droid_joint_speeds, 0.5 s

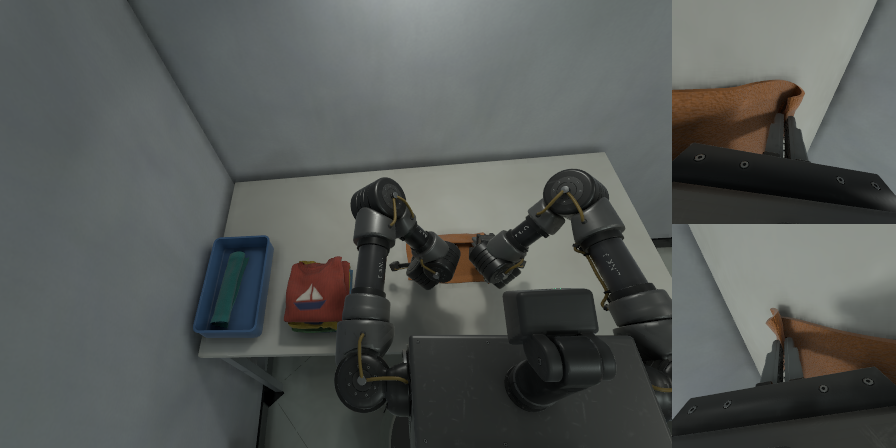R joints 100 -7 -133 117 -76 -56 131, 543 -65 25, 78 7 -62, -62 0 -79, 4. L joints 100 -2 -134 121 -75 -59 130, 543 101 26, 79 -7 -61, 62 0 79, 4. Torso joints 635. Base. Camera -62 203 1074, 55 14 -83, 5 -99 -14

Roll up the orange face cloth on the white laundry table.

[0.02, 0.03, 0.02, -0.01, 0.04, 0.02, -0.07, 0.83, 0.02, 0.03, 0.02, 0.00, 0.05, 0.02, -0.08, 0.83, 0.000, 0.000, 0.000, 0.000]
